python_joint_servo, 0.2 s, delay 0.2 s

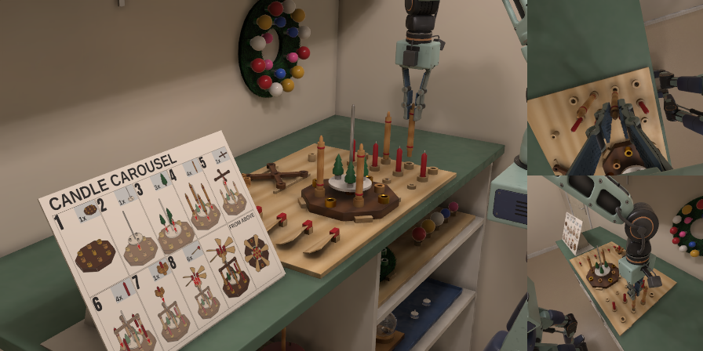R joints 15 28 -22 101 13 53 48, 448 -260 168, 1 0 -100, -100 1 -1, 14. Torso joints 415. Base. Camera -272 1395 649, 55 -76 -35, -81 -59 0
arm.servo_j([0.259, 0.495, -0.387, 1.764, 0.233, 0.921, 0.833])
arm.gripper.move(0.014)
torso.move(0.415)
base.move(0.000, 0.000, 0.000)

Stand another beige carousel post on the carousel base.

arm.servo_j([0.106, 0.295, -0.407, 1.904, 0.145, 0.967, 0.998])
arm.gripper.move(0.000)
